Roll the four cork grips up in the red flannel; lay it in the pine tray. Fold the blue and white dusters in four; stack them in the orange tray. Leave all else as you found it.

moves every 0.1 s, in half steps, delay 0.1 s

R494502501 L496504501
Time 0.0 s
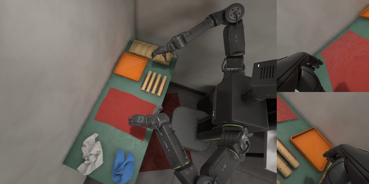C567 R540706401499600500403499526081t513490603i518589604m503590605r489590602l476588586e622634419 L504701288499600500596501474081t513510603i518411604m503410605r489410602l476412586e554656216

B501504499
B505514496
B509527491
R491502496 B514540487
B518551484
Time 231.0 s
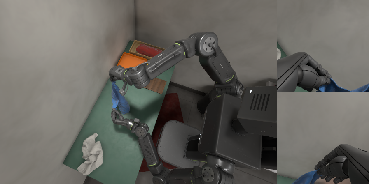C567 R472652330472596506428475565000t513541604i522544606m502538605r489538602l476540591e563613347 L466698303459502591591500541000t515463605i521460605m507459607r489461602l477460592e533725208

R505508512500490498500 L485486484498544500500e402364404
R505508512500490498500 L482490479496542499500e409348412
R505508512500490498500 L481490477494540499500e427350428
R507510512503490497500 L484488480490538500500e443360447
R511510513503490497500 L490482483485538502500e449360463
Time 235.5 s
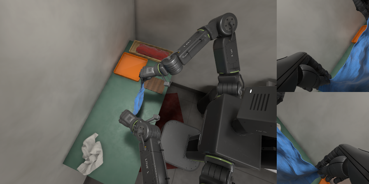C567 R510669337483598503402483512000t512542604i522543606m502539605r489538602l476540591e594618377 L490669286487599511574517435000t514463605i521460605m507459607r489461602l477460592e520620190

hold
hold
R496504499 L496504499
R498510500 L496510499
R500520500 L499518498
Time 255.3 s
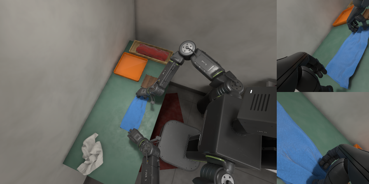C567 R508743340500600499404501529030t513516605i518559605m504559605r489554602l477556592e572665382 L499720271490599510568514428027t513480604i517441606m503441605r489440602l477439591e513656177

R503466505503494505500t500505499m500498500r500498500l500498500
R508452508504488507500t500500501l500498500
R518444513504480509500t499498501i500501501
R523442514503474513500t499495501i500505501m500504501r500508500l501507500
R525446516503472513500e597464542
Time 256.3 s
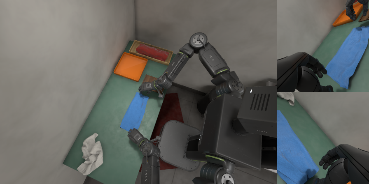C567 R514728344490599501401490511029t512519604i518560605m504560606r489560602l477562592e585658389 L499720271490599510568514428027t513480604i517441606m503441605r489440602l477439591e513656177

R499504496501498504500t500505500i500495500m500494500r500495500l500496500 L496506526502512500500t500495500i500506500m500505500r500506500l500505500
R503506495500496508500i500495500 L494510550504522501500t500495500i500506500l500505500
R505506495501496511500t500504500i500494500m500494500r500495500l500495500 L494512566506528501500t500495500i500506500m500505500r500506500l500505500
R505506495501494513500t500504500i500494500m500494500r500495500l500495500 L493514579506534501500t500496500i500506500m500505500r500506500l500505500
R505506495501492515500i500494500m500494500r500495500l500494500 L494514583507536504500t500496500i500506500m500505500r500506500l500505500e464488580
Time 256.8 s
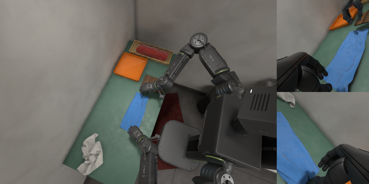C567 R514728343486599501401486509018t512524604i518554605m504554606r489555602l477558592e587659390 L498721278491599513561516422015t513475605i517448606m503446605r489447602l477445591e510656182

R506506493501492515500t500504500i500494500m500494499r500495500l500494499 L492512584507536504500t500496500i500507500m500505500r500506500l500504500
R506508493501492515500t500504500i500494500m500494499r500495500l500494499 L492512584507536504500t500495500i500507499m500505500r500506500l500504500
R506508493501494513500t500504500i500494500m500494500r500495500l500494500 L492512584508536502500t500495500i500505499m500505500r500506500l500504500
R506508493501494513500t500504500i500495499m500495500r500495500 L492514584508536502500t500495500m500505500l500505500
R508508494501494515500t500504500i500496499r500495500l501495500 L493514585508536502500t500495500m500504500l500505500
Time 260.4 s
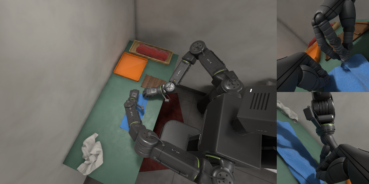C567 R515737339453588498412453495000t512534605i518541605m504541605r489542602l477544592e595676391 L500743346506595530480531407000t512463604i519459605m504459605r489462603l477460592e507667254

L497512503t502488496
Lt502489496m500503499
Rt501504498
Li499510496
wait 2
Ri501500500
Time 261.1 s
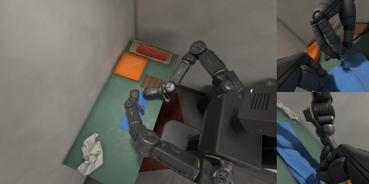C567 R515737339453588498412453495000t512533604i518540605m504541605r489542602l477544592e595676391 L500743346506595530480531407000t512462604i519458605m503459605r489462603l477460592e507668254

R496510501 L496510501
R494516501498500500500
R494524501t500504499
R494530501
R494530501
R494526501t501506498i499499499m500498499r500496500l500496500
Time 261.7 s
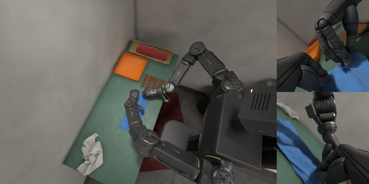C567 R514740339453588497412453495000t512533604i518540605m504541605r489542602l477544592e595677391 L500743346506595530480531407000t512462603i519458605m503459605r489462603l477460592e507668254

R494520501t502511496i499496498m500497499
R496514501500500502500t502512496i499495498m500496499l500497500
hold
R496508499
Rt503511497i499495498
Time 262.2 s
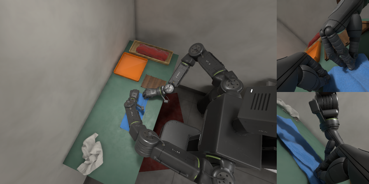C567 R514742339453588497412453495000t511535604i518540605m503539605r489539602l477540592e595680390 L500743346506595530480531407000t512462603i519458605m503459605r489462603l477460592e507668254

R494508499t502511496
hold
R496506499t503511496i499493497m501496498
hold
hold
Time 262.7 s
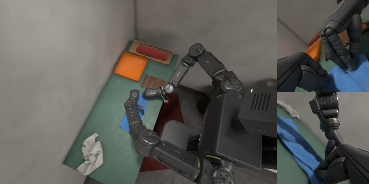C567 R514743339452588497412452495000t511537603i519540605m504540605r489539602l477540592e594680390 L500743346506595530480531407000t512462603i519458605m503459605r489462603l477460592e507668254

Rm500496498
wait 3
R499506498
R503506497
R507506496
R509506496500500498500
R509506496
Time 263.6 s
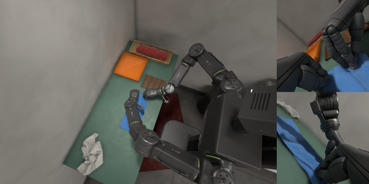C567 R515743339452588497412452495000t511537603i519540605m503540606r489539602l477540592e595680390 L500743346506595530480531407000t512462603i519458605m503459605r489462603l477460592e507668254

R510506494
R512506495
R512506495
R512508495
R512508495
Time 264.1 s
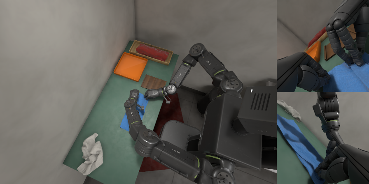C567 R518743338453588497412453495000t511538603i519539605m503540606r489539602l477540592e596680391 L500743346506595530480531407000t512462603i519458605m503459605r489462603l477460592e507668254

R512506493
R512506493
R512506493
R510508494
R509508496
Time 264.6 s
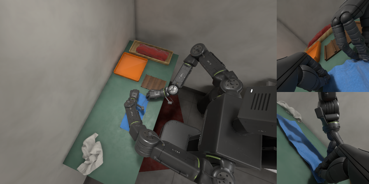C567 R521743337453588497412453495000t511538603i519539605m503541606r489539602l477540592e598681391 L500743346506595530480531407000t512462603i519458605m503459605r489462603l477460592e507668254

R505506497
R502506499t503509497
hold
hold
Rt503513495i498492497m501493497 Lt502487494i497511495m501505497
Rt505524487i497486493m501490495e548510506 Lt504476487i496517492m501508496
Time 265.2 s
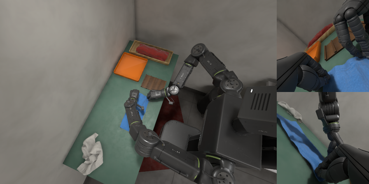C567 R522743337453588497412453495000t511538603i519539605m503541606r489539602l477540592e599681391 L500743346506595530480531407000t512461603i519458605m503459605r489462603l477460592e507668254

Rt507533478i496480489m501487492e563526503 Lt507468478i497523487m501510494
Rm501486492e577542498 Lt507468478i498524487
Re578544494 Lt507469479
Ri497482489e576542492
Re575540490 Lt507471480
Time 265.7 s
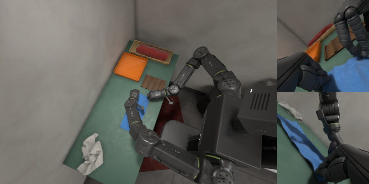C567 R522743336453588497412453495000t511542602i518537604m503541606r489539602l477540592e605688390 L500743346506595530480531407000t511458602i518461605m502460604r489462603l477460592e507668254

Re571538487
R496506501e570540482
Re569538480
R496506501500500500500t507529480e568540476
Rt507528481i497483490m502487492e563534477 Lt507472481i497519489m502509495r500499500l500499500
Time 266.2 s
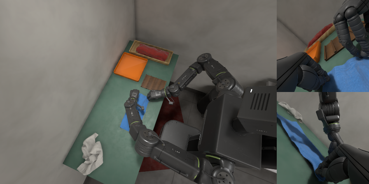C567 R522743336453588497412453495000t511543602i518537604m502541606r489539602l477540592e615699386 L500743346506595530480531407000t511457602i518461605m502460604r489462603l477460592e507668254

R496498501500500498500t505516490i499493496m501495496r499506501l498505501 L494500499t505484491i498510495m501502498r500493500l499495501
R496488501t502492500i501509501m500509499r499514501l498514501 L494490499t502508500i500492500m500489501r499486501l498486501
R496474501501502496500t501477503i500520502m500519501r499521501l499518500 L494474499500500498500t501524503i500482501m500485501r500481500l500482500
R494464501501500494500t501476503i499519501m500514500r500515500l501517499 L493462494500498498500i499482501m500484501r500487500
R494460501502496492500t501482503i499514501m501510500r501508499l502510499 L494456484500494498500i499486501m501489501r501492499
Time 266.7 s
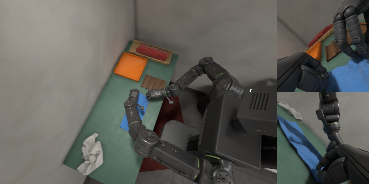C567 R522740336455589497411454495009t512531603i519550605m502554606r488555603l475555592e619704383 L500741346506595530481531407009t512470603i519450605m503448605r489446603l476445592e507666254

R492464500500492492500i498507500m501504499r501503499 L491460471498488500500m501494500r501495499l501495500
R490470500500486492500i499503500 L487466453496482499500
R488476499502480490500 L486472439494476499500r500498500
R488480499502478490500 L484474430492472498500
R488480499502476490500 L485476426492470498500
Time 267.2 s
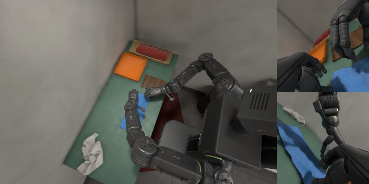C567 R522733336460592495409460486029t513519605i518560605m503560605r489561602l477562592e616698386 L498733338503596529491529405029t512481605i518440606m504440605r490439602l477438592e504658245

R488480499502476490500 L485476426492470500500
R488480499502476490500 L485476426492470500500
R488482499502476490500 L485476426492470500500
R486482499500476490500 L483476426492470498500
R484486496502474490500 L479476425492472498500
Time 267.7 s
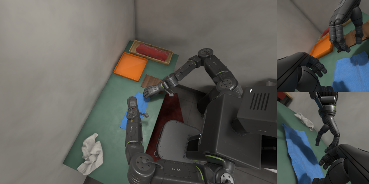C567 R520729336468594490411467470029t513519605i518560605m503560605r489561602l477562592e612691390 L496727323497597523512524404029t512481605i518440606m504440605r490439602l477438592e501651229

R483488494504472491500 L471476425492476498500
R480492491506470491500 L463478425494478499500e514440458
R476494490506468491500 L455478423495480497500e517436463
R474498487506466491500 L451478422495482497500e521434464
R472498487506464491500 L449476422493482496500e525434467
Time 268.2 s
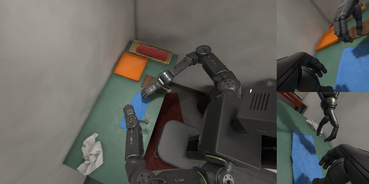C567 R517726335476596488417474451029t513519605i518560605m503560605r489561602l477562592e605685391 L490722307495598519529519406029t512481605i518440606m504440605r490439602l477438592e502643216

R473498485508464492500 L451478422493484496500e528434472
R472498487508464492500 L449476422493482496500
R475498486509466490500 L449476422494484499500e528446464
R475498486509466490500 L447476423494482499500e525464449
R475498486508466492500 L447476423494482499500e522484435
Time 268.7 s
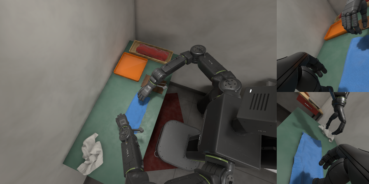C567 R513725332486598488430482431029t513519605i518560605m503560605r489561602l477562592e595683390 L480716290495599514540515410029t512481605i518440606m504440605r490439602l477438592e506633207

R473498485508464492500 L445476421492482498500e523490433
R473498485506464491500 L445474421493482496500e524500426
R475498486506466491500 L449476424493484496500e523512423
R478500488506472493500 L457480434495486495500e519522431
R482498491505478495500 L465486448497490497500e518516445
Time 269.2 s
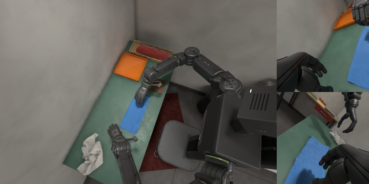C567 R508724329494599491449489415029t513519605i518560605m503560605r489561602l477562592e584683386 L471711274494599509552511415029t512481605i518440606m504440605r490439602l477438592e510634194

L477492468
R492502498
L489500495
hold
hold
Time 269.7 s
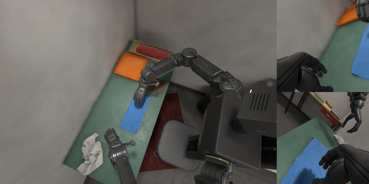C567 R507724329496600492455492411029t513519605i518560605m503560605r489561602l477562592e580683383 L468709269495600508555509417029t512481605i518440606m504440605r490439602l477438592e512638186

hold
hold
hold
L494502499
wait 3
R490508489502498499500t500498500i500502500m500502500r500502500l500503500
R484516480
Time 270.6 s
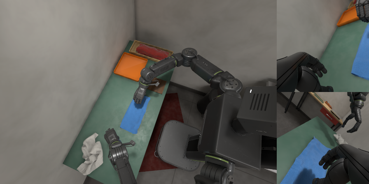C567 R507724329496600493455492411029t513519605i518560605m503560605r489561602l477562592e580683383 L468709269494600508555509417029t512481605i518440606m504440605r490439602l477438592e512638186

R474524463507496498500l500502500
R468532453507494496500
R464534444509492496500
R463538441509492496500
R468540447509494498500
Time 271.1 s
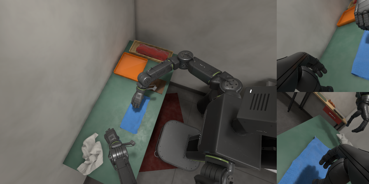C567 R503728322499600496458496409033t512517605i518562605m503562605r489562602l477564592e572685378 L468709269494600508555509417029t512481605i518440606m504440605r490439602l477438592e512638186

R472544456507496498500
R479550468505496497500
R484554480
R489550487502500499500
R492540492
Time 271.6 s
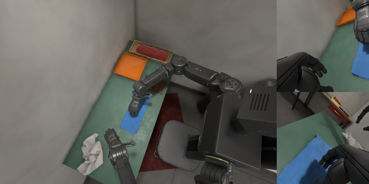C567 R498737313501600501462501408033t512517605i518562605m503562605r489563602l477564592e565688370 L468709269494600508555509417029t512481605i518440606m504440605r490439602l477438592e512638186

R493526496
hold
hold
R496504499
hold
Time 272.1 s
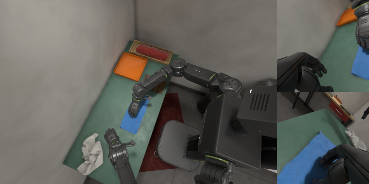C567 R498742312501600502461502408033t512517605i518562605m503562605r489563602l477564592e564690369 L468709269494600508555509417029t512481605i518440606m504440605r490439602l477438592e512638186

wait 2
R496506499
R496510499
R496512501
R496512501
R494510501
R494510499
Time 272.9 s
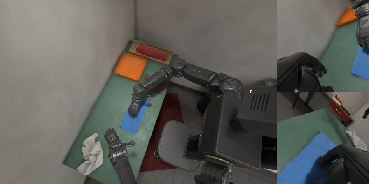C567 R498743313501600502461502408033t512517605i518562605m503562605r489563602l477564592e564691369 L468709269494600508555509417029t512481605i518440606m504440605r490439602l477438592e512638186

R496510499
R496512499
R496510501 L492502498
Ri499501500
Rm500501500
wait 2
Rt500506499i500496500m500496500r500495500l500495500
hold
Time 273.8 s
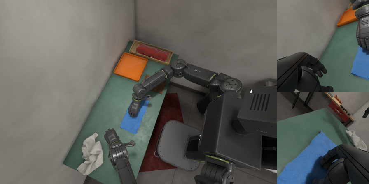C567 R498743312501600501461501408033t512517605i517562605m503562605r489563602l477564592e564691368 L468709269494600508555510417029t512481605i518440606m504440605r490439602l477438592e512638186

Rt500505500m500495500r500495500l500495500
Rt500503500i500496500m500495500r500495500l500495500
Rt500503500m500495500r500495500l500495500
Rt500504500i500496500m500495500r500495500l500495500
Ri500496500m500495500r500494500l500495500
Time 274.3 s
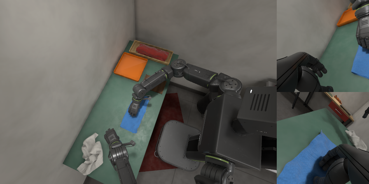C567 R498743312501600501461501408022t513522604i517558605m503555605r489554602l477556592e564691368 L468709269494600508555510417029t512481605i518440606m504440605r490439602l477438592e512638186

Rt500504500i500496500m500495500r500495500l500495500
Rt500505500i500496500m500494500r500494500l500495500
Rt500506500i500495500m500494500r500494500l500495500
Rt500506500i500495500m500493499r500494500l500495500
Rt501507499i500495500m500493499r500494500l500494500
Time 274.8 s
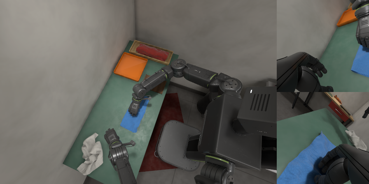C567 R498743312501600501461501408013t512526605i517553605m503550606r489546603l476548592e564691368 L468709269494600508555510417029t512481605i518440606m504440605r490439602l477438592e512638186

Rt501507500i500494500m500494500r500494500l501494500
Rt501507500i500494500m500494500l501495500
Rt501507499i500493499m500494499
Rt501506499i500492499m500494499
R496510501t501504499i500493499m500497499
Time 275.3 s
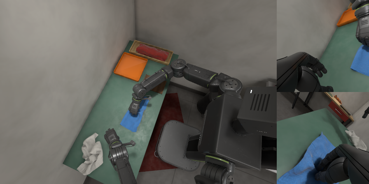C567 R498743312501600501461501408002t512530606i517547606m503543607r489538603l477541592e564691368 L468709269494600508555510417029t512481605i518440606m504440605r490439602l477438592e512638186

Ri500494499
Rt502514496i500495498m501495497
Rt503528488i499488495m501491495
Rt506540477i498481490m502487493
Rt507542474i496480489m502486492
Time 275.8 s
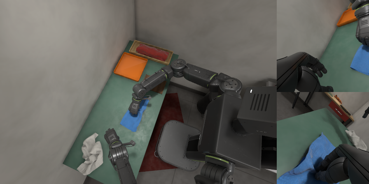C567 R498743313501600502461502408000t512532606i519542605m503542606r489538603l477540592e564691368 L468709269494600508555509417029t512481605i518440606m504440605r490439602l477438592e512638186

Rt507541475i496480489
hold
Rm502485492
hold
R496510499502498499500i497478488
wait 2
